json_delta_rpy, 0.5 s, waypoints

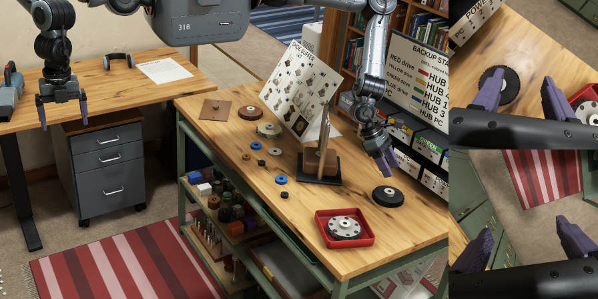R 300 -463 394, 0 0 -100, 0 100 0, 94. L 458 508 151, 49 36 -79, 59 -81 0, 56. Base. Camera 1578 -493 1099, -79 30 -54, 34 94 3

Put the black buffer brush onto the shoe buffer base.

{"right": {"position": {"x": 0.1, "y": -0.2, "z": 0.1}, "rotation": {"roll": -0.1, "pitch": 0.0, "yaw": 0.0}}, "left": {"position": {"x": -19.0, "y": 42.6, "z": -63.3}, "rotation": {"roll": 0.0, "pitch": 0.1, "yaw": 1.2}}}
